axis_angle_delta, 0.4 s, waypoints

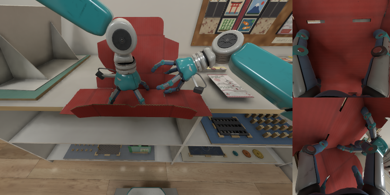R 486 -57 857, 9 81 -58, 23 55 81, 88, tips 0 -51 123, 50 0 123, 0 50 123, -50 0 123. L 435 61 803, 1 1 -100, 74 68 2, 126, tips 0 89 112, 89 0 112, 0 -90 112, -90 0 112. Base. Head 0 42. Camera 160 0 1064, 74 0 -67, 0 -100 0

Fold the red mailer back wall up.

right position: -3.3 -0.3 0.2; rotation: -0.08 -0.76 0.64 13.5; gripper: 9.4; thumb: 0.0 -0.3 0.0; index: 0.3 0.0 0.0; middle: 0.0 0.3 0.0; ring: 0.5 0.0 0.0
left position: 0.0 0.1 -0.6; rotation: 0.28 0.94 -0.19 0.8; thumb: 0.0 -0.2 0.1; index: 0.0 0.0 0.0; middle: 0.0 0.1 0.1; ring: 0.2 0.0 0.1
base: 0.0 0.0 0.0
